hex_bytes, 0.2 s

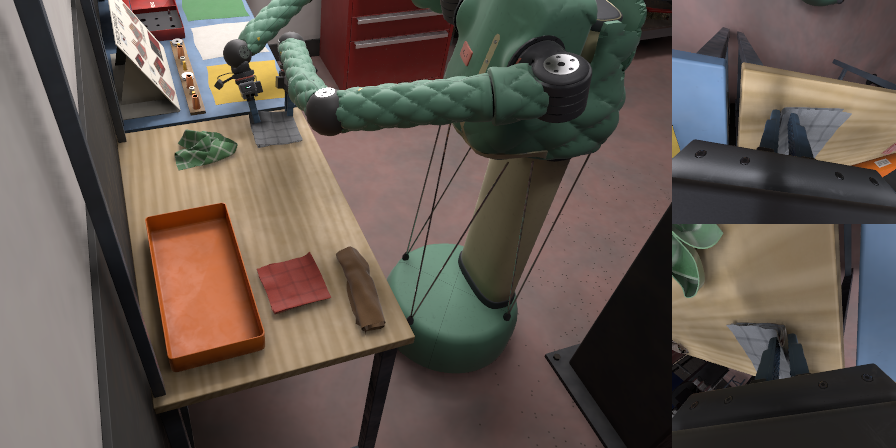R -199 1138 1561, 28 86 -43, -19 49 85, 13. L -96 1138 1609, -2 92 -40, 34 -37 -87, 13. Base. Camera 2011, 4 72 70, 100 -5 0

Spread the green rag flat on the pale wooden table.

7FF7F07F6800800800E158027FD7F9800800800E21800800800
